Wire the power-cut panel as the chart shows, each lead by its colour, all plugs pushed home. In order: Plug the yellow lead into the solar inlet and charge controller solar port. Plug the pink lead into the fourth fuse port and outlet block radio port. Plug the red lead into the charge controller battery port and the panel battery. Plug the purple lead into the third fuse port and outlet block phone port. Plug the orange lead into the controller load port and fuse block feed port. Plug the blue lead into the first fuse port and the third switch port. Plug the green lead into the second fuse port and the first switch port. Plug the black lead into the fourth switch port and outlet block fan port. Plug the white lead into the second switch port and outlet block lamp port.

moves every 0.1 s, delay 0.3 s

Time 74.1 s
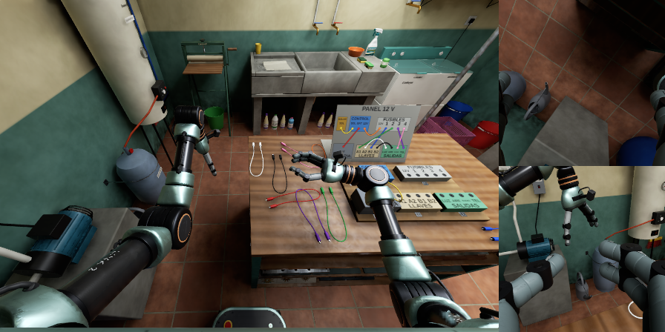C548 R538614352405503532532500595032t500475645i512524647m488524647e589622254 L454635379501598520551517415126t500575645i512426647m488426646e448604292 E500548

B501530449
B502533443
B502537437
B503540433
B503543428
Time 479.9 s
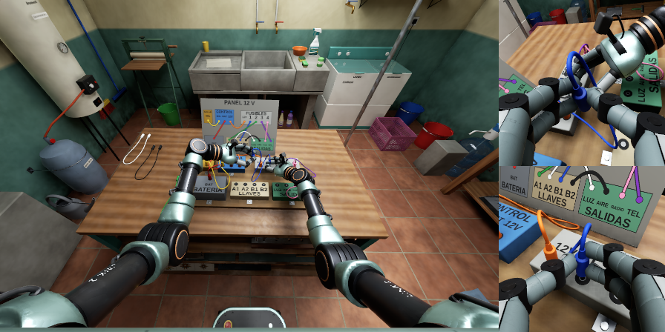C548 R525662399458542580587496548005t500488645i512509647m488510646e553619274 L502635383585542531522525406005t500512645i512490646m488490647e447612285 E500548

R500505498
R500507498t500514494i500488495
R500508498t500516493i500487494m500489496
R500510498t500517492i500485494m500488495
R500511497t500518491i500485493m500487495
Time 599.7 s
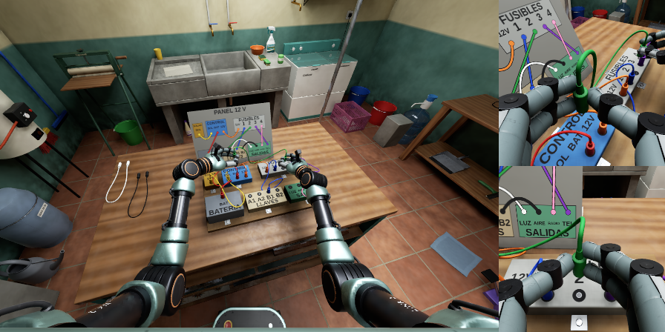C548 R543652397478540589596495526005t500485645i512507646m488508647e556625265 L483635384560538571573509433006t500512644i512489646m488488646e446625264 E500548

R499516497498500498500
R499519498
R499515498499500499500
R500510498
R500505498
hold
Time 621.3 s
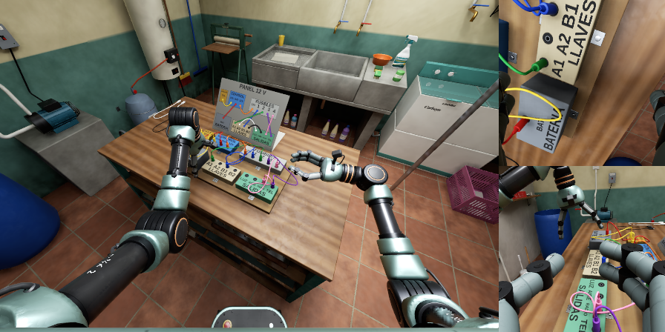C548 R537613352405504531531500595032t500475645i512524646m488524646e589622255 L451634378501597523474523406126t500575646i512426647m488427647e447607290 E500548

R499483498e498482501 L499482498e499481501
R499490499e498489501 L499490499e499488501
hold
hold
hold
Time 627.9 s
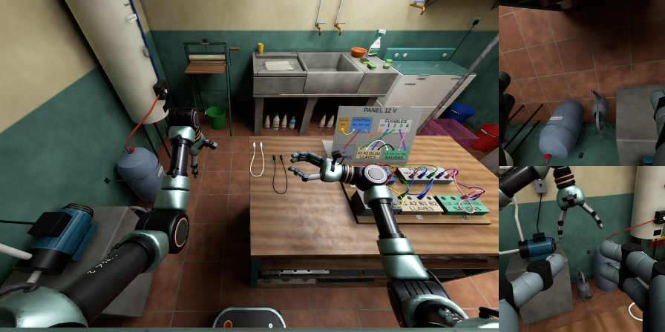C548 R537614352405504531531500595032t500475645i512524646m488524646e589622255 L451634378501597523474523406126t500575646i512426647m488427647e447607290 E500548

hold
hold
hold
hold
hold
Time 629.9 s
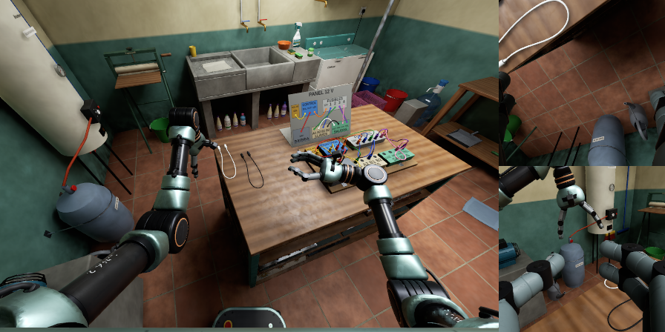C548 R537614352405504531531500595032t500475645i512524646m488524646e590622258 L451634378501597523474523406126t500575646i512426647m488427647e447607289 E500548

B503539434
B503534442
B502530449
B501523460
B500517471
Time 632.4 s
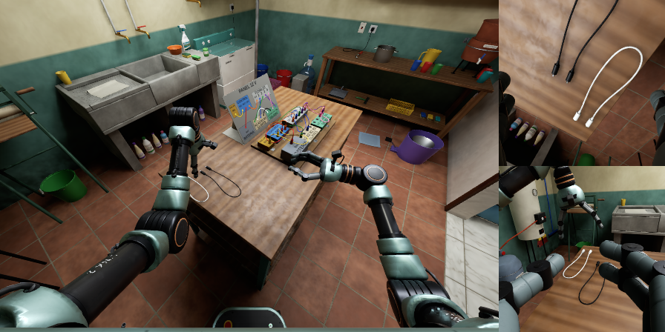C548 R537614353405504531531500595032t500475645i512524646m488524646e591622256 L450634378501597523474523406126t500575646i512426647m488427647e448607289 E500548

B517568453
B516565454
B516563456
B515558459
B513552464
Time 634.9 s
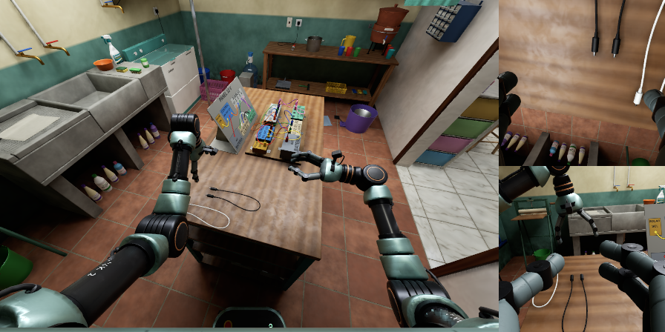C548 R537614352405504531531500595032t500475645i512524646m488524646e589622255 L450642374501599517473516405115t500566646i512435647m488435647e447608289 E500548

L499544483494500500500t500494500i500512500m500512500
L499529491497500500500t500494500i500513498m500512498
L499515495t500493500i500512494m500512494
L499504498t500492500i500507496m500507496
Lt500491499i500505494m500505494
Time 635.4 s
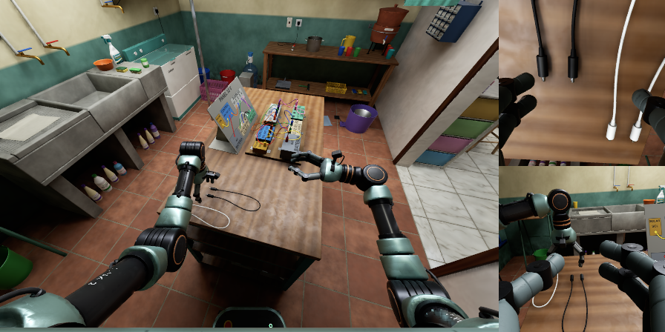C548 R537614352405504531531500595032t500475645i512524646m488524646e589622255 L450668363500600500473500404089t500556646i512450647m488450647e446614283 E500548

Lt500491496
Lt500491492m500502497
Lt500497501i500503498m500504498
Lt500500499i500500499m500500499
L500499500t500498499i500501500m500501500
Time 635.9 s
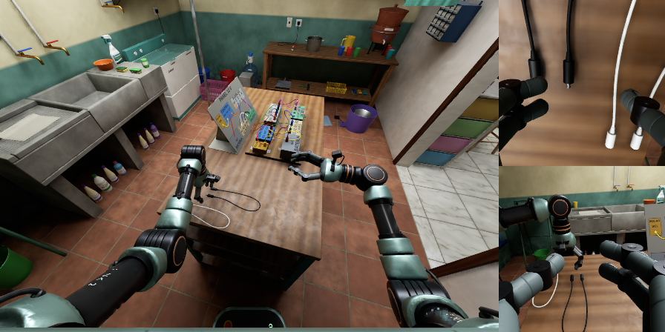C548 R537614352405504531531500595032t500475645i512524646m488524646e589622255 L450671362500600500473500404065t500544643i512462639m488462639e446614282 E500548

Lt500492498i500504500m500504500
L500499499t500498497i500499500m500499500
Lt500500497i500498500
Lm500497500
L501506497
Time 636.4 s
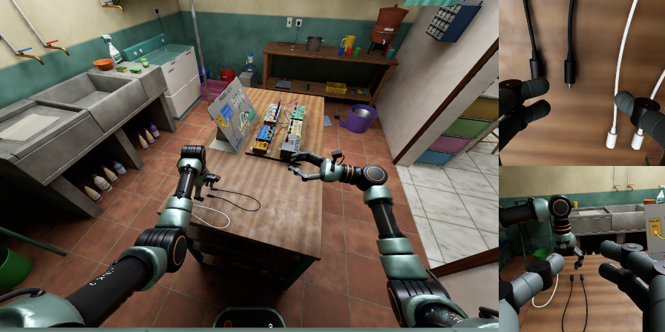C548 R537614352405504531531500595032t500475645i512524646m488524646e589622255 L450671362500600500473500404055t500537640i512465638m488465638e446614282 E500548

L504519495
L505527495
L503525497
L501518500
L501508505
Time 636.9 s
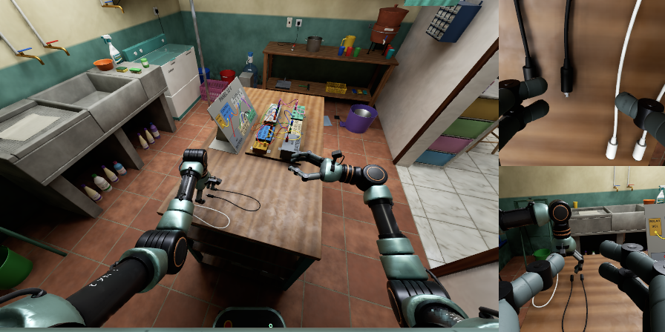C548 R537614352405504531531500595032t500475645i512524646m488524646e589622255 L451676361500600500473500404059t500539637i512462638m488462638e446615282 E500548

L502501509
L503499511
L503499509
L501499504
hold
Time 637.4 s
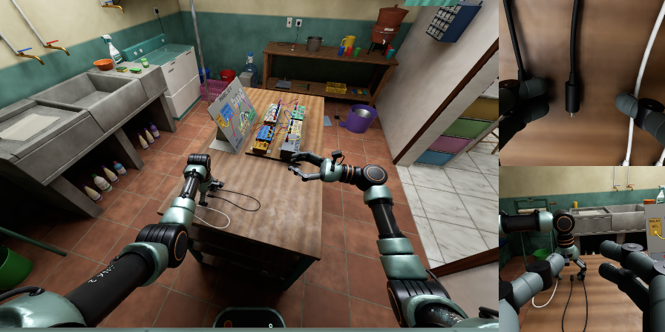C548 R537614352405504531531500595032t500475645i512524646m488524646e589622255 L453683365500600500473500404059t500539637i512462638m488462638e447611286 E500548

hold
Lt500495495i500508492m500508492
Lt500488492i500512492m500512492
Li500511494
Li500509498m500509498
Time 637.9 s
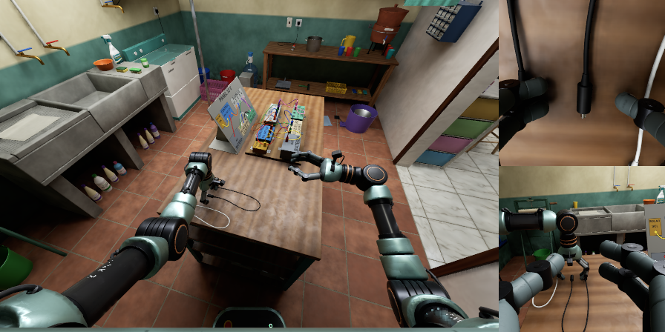C548 R537614352405504531531500595032t500475645i512524646m488524646e589622255 L453683366500600500473500404057t500538637i512464637m488464637e447610287 E500548

hold
Lt500498500i500505500m500505500
Lt500498500
Lt500495500i500500499m500500499
L499501498t500494499i500501499m500501499
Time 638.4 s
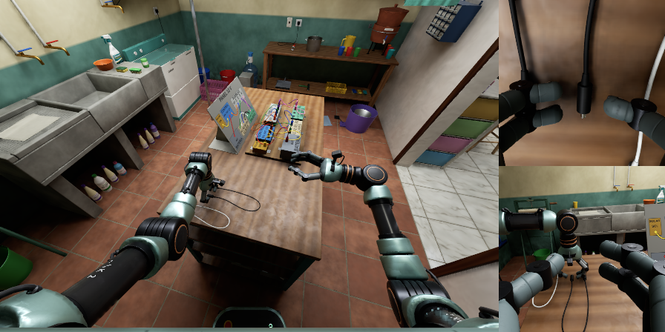C548 R537614352405504531531500595032t500475645i512524646m488524646e589622255 L453683366500600500473500404032t500527629i512477631m488477631e447610287 E500548

L499505497t500497500m500501500
L499507497t500500499i500502500m500502500
L499506498t500498499i500505499m500504499
L500503499t500500501i500500501m500500501
L500501499t500500501m500499501
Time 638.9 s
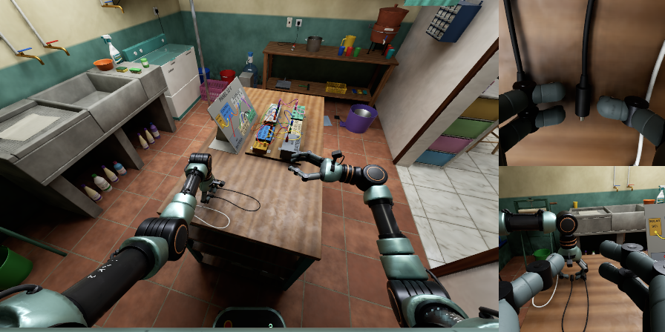C548 R537614352405504531531500595032t500475645i512524646m488524646e589622255 L453685365500600500473500404026t500522629i512479630m488479630e446610287 E500548

Lm500498501
hold
L499499498t500495500i500505500m500505500
hold
Lt500495500
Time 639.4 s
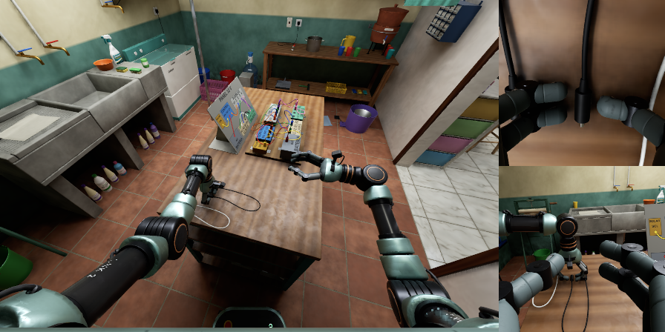C548 R537614352405504531531500595032t500475645i512524646m488524646e589622255 L453686366500600500473500404025t500522629i512480631m488480631e446609288 E500548

Lt500497500i500505500m500505500
Lt500497500i500505500m500505500
Li500505500m500505500
Lt500501500i500502500m500505500
Lt500498498i500502499m500502499
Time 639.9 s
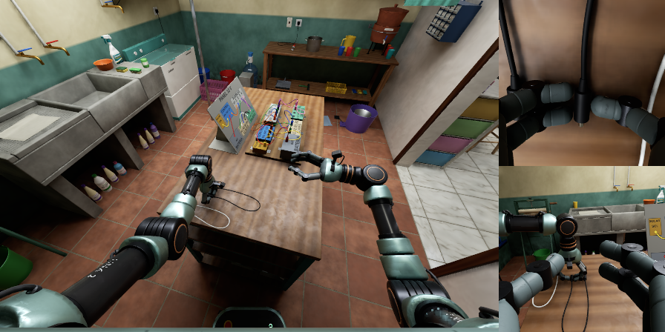C548 R537614352405504531531500595032t500475645i512524646m488524646e589622255 L453686365500600500473500404013t500516629i512486631m488486631e446609288 E500548

Lt500493495i500506496m500505496
Lt500487492i500509494m500508494
Lt500487492i500510494m500509494
Lt500487493i500511495m500510495
Lt500488494
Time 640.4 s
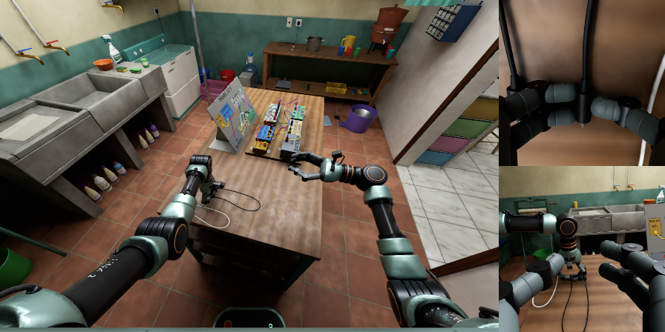C548 R537614352405504531531500595032t500475645i512524646m488524646e589622255 L453686365500600500473500404009t500515628i512488630m488489630e446609288 E500548

hold
hold
R500503500 L500484504501501499500
R501508501 L501467509502502498500
R502513503 L502451513503506496500
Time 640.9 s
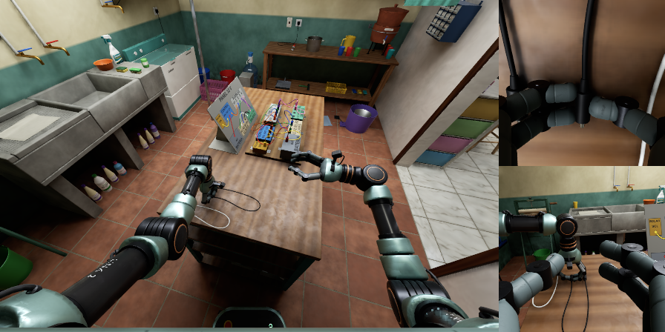C548 R537614352405504531531500595032t500475645i512524646m488524646e589622255 L453686365500600500473500404008t500514628i512489630m488489630e446609288 E500548

R503516504 L503443514505511492500
R503516503500501499500 L505440514508518488500
R502517502 L506440513510524485500
R501518502 L507446510513528484500
R501517502 L507454507515529484500
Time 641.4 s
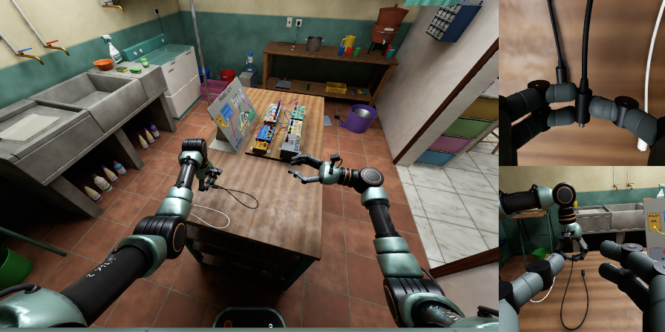C548 R539621354405504532532500595032t500475645i512524646m488524646e587622256 L455662372512599507458512410008t500514628i512489630m488489630e444609288 E500548

R501517501 L507457505517529485500
R501517500 L507458503518529486500
R501518500 L506459500520528486500
R500518500 L505460499522527487500
R499517499 L504461498523525488500t500489494i500511493m500511494
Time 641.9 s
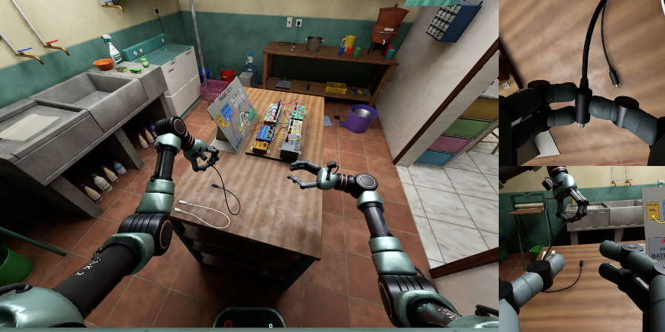C548 R540631356405504532532500595032t500475645i512524646m488524646e585623258 L460636377545587519428548450008t500514628i512489630m488489630e435608289 E500548

R499517498 L503460496524525488500
R500518497 L502458494526524488500
R500518497 L501458492527522488500
R499518496 L500457491528521488500
R498517496 L498457489528520488500
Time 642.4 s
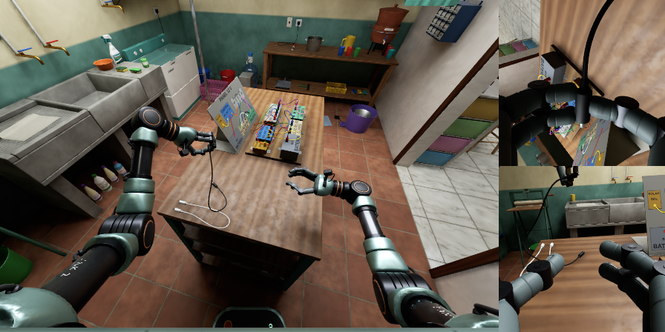C548 R540641355405504532532500595032t500475645i512524646m488524646e583623259 L463614376572565524432572512008t500514628i512489630m488489630e424607288 E500548

R497517496 L496454488529518487500
R497517495501500500500 L493453486531516487500
R497517494 L491452484532514486500
R497516494 L489453483531512486500
R497512495 L491462486525508489500
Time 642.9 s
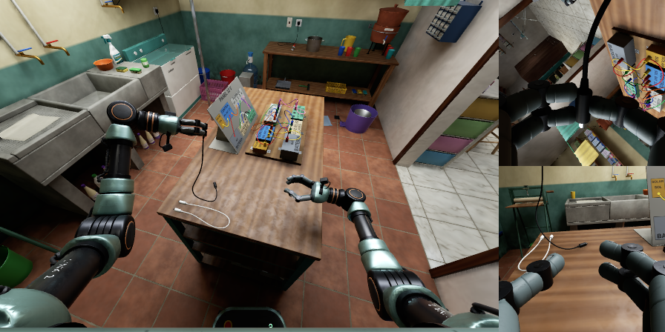C548 R539650354405504532532500595032t500475645i512524646m488524646e581623260 L462593371590537522458564564008t500514628i512489630m488489630e416606287 E500548

R498508496500499501500 L494471490518506492500
L497475494509503495500
R501501499500500500500 L499474497
L501475499
L501475498
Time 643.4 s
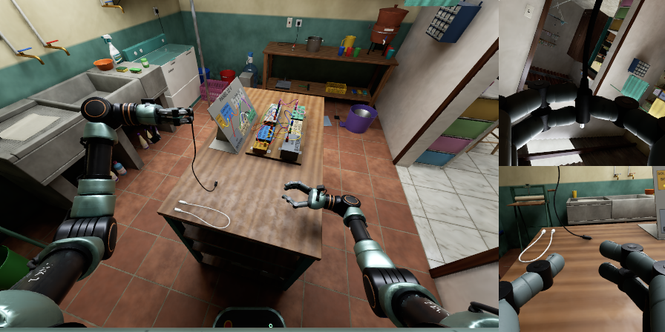C548 R538657352405503531531500595032t500475645i512524646m488524646e579623262 L458572365598509517481534592008t500514628i512489630m488489630e407604285 E500548

L501478498
L500477498
L500479499
L500479499
L500479499
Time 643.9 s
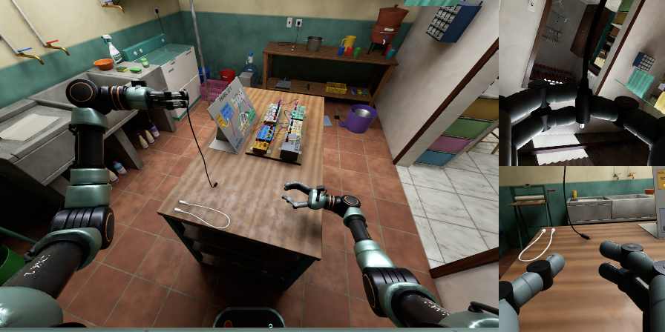C548 R538657352405503531531500595032t500475645i512524646m488524646e579623262 L458558365598508517481534592008t500514628i512489630m488489630e406598289 E500548

L502479498
L514483498
L527488498
L534491498
L536490497
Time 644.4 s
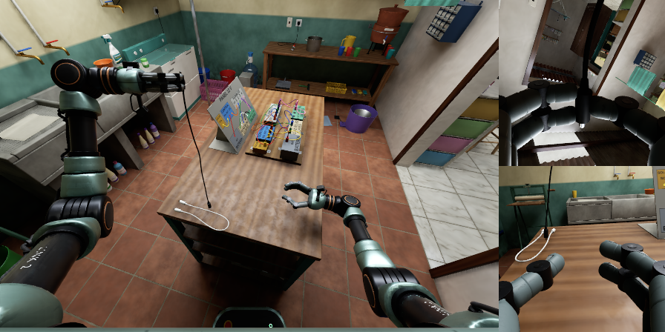C548 R538657352405503531531500595032t500475645i512524646m488524646e579623262 L460548365598508517481534592008t500514628i512489630m488489630e408594293 E500548

L534490497
L533491497
L533491497
L533490497
L533490497
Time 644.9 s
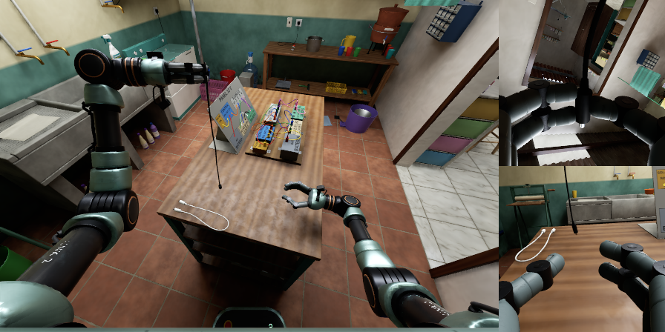C548 R538657352405503531531500595032t500475645i512524646m488524646e579623262 L478544364598508517481534592008t500514628i512489630m488489630e422595298 E500548

L534491498
L534491498
L533490497t500489495i500512492
L532490497
L530491497
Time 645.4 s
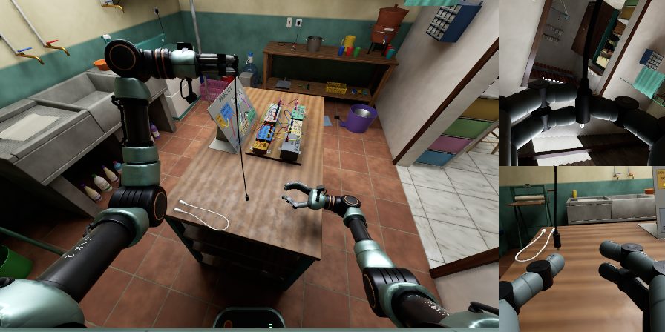C548 R538657352405503531531500595032t500475645i512524646m488524646e579623262 L496539364598508517482534592008t500514628i512489630m488489630e438594301 E500548

L518494498
L506497498
hold
hold
hold
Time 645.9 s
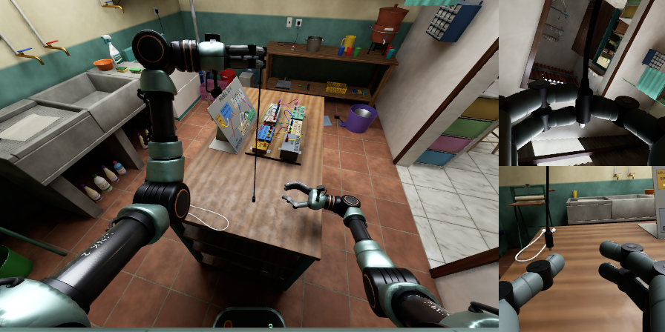C548 R538657352405503531531500595032t500475645i512524646m488524646e578623262 L508536363598509517481534592008t500514629i512489630m488489630e449591301 E500548

hold
L499499498
hold
hold
L499499498
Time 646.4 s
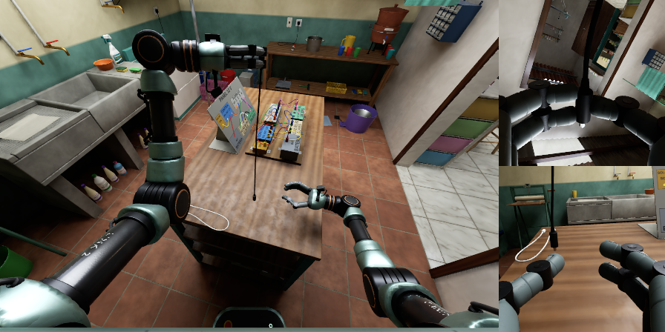C548 R538657352405503531531500595032t500475645i512524646m488524646e579623262 L508536363598508517481534592008t500514629i512489630m488489630e449591301 E500548

Li500511494
hold
hold
hold
hold
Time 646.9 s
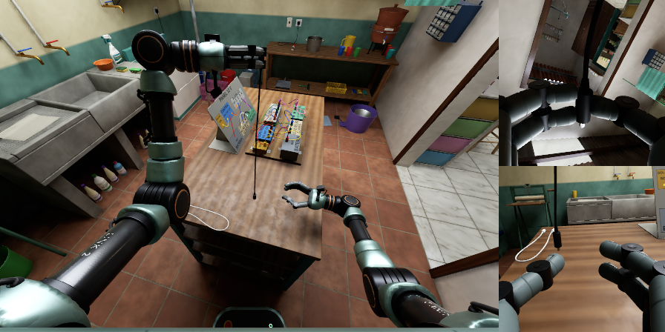C548 R538657352405503531531500595032t500475645i512524646m488524646e579623262 L508536363598508517481534592008t500514629i512489630m488489630e449591301 E500548

hold
hold
hold
hold
hold
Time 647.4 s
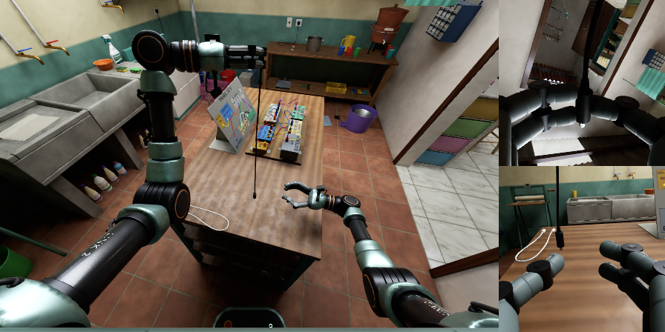C548 R538657352405503531531500595032t500475645i512524646m488524646e579623262 L508536363598508517481534592008t500514629i512489630m488489630e449592301 E500548

hold
hold
hold
hold
hold
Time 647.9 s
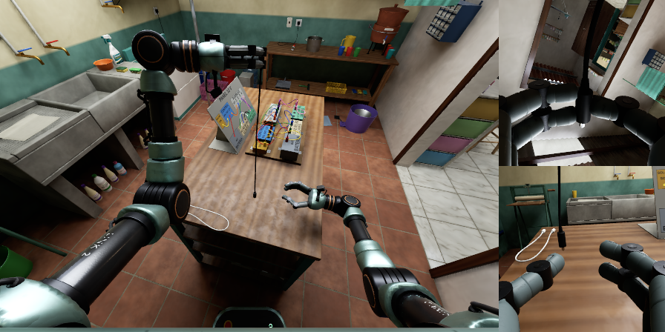C548 R538657352405503531531500595032t500475645i512524646m488524646e579623262 L508536363598508517481534592008t500514629i512489630m488489630e449592301 E500548

hold
hold
hold
hold
hold
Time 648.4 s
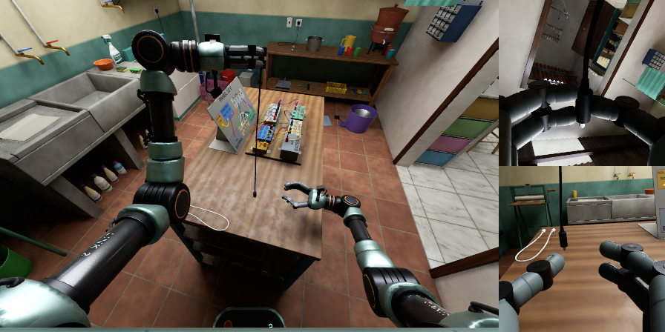C548 R538657352405503531531500595032t500475645i512524646m488524646e579623262 L508536363598508517481534592008t500514629i512489630m488489630e449591301 E500548

hold
hold
hold
hold
hold
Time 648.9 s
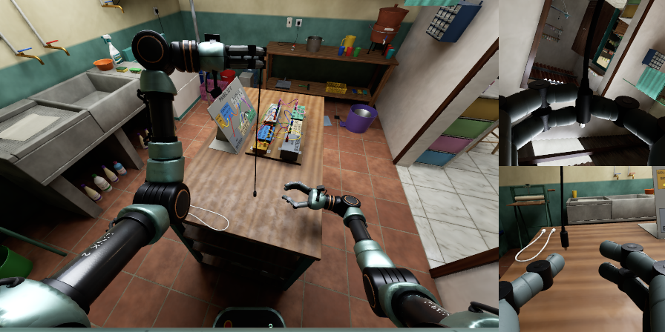C548 R538657352405503531531500595032t500475645i512524646m488524646e579623262 L508536363598508517481534592008t500514629i512489630m488489630e449591301 E500548

hold
hold
R485499496497498494500
R469500494495496488500
R453499495495498483500
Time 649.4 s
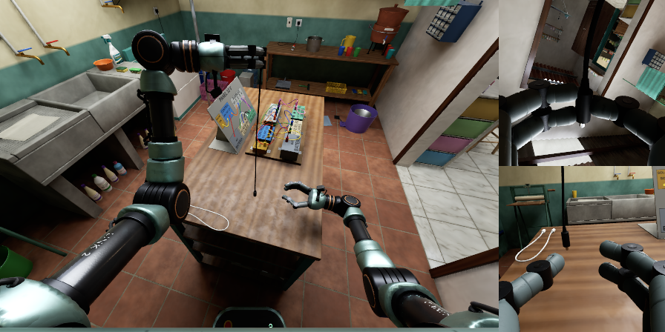C548 R538657352405503531531500595032t500475645i512524646m488524646e579623262 L508536363598508517481534592008t500514629i512489630m488489630e449592301 E500548

R446497499496502481500 L498499498
R455497503497503486500
R468500505499502493500
R486501504
R496500501
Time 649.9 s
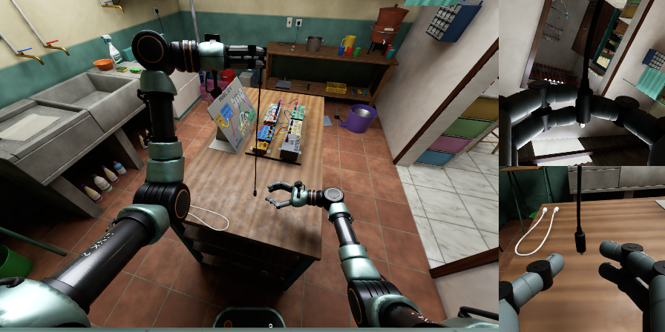C548 R518658351409529529530500595032t500475645i512524646m488524646e569628256 L508536363598508517481534592008t500514629i512489630m488489630e449592301 E500548

hold
hold
hold
hold
hold
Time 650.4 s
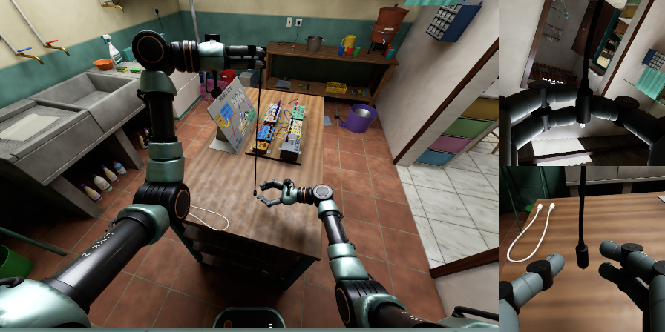C548 R512658353410532530531499595032t500475645i512524646m488524646e562628256 L508536363598508517481534592008t500514629i512489630m488489630e449592301 E500548

hold
hold
hold
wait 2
R489504504500500496500t500502500m500499500
R480508509501500494500t500505499i500497500m500497500
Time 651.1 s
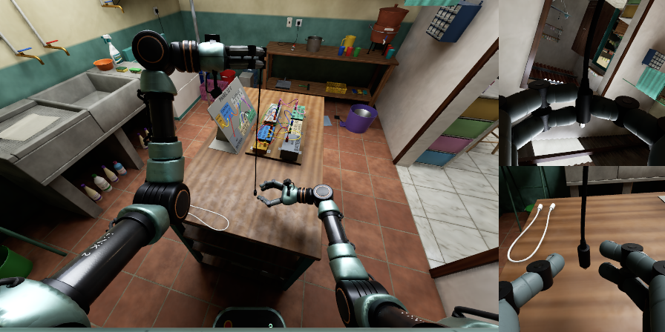C548 R512658353410532530531499595032t500475645i512524646m488524646e563628256 L508536363598508517481534592008t500514629i512489630m488489630e449592301 E500548

R484505507501500496500t500505500i500496500m500496500
R494501502t500505500m500496500
Rt500504500i500496500m500496500
Rt500504500i500496500m500496500
Rt500504500i500496500m500496500
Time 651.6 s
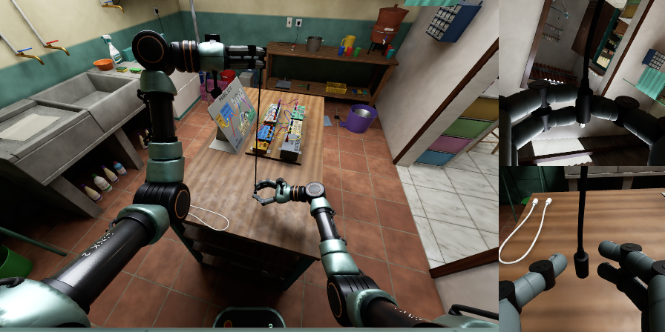C548 R507661355412536530531497595027t500478645i512523646m488522646e558627259 L508536363598508517481534592008t500514629i512489630m488489630e449592301 E500548

Rt500504500i500496500m500496500
R500499499t500504500i500496500m500496500
Rt500504500i500496500m500496500
Rt500504500i500496500m500496500
Rt500504500i500496500m500495500
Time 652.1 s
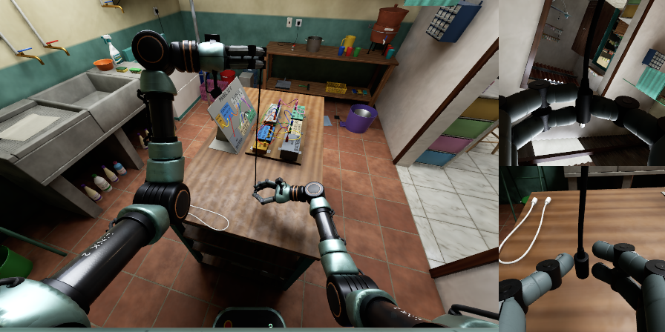C548 R507661356412537530531497595014t500485645i512517646m488516646e558627259 L508536363598508517481534592008t500514629i512489630m488489630e449592301 E500548

Rt500499500i500496500m500501500
Rt500502499i500499500m500498499
Rt500506497i500497498m500495498
Rt500511495i500495497m500492497 Lt500488493i500510495
Rt500508497i500496498m500494498
